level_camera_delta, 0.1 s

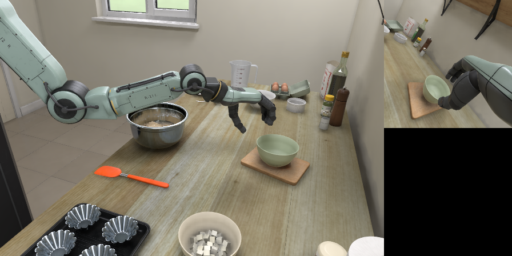R 206 405 828, 41 91 6, 89 -41 19, 60, tips 19 17 149, 27 96 150, 5 96 150, -16 96 146. Camera 1355, 1 46 89, 100 -2 0

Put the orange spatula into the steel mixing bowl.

R500500500500500500507t500484501i496518501m501470479r500476487
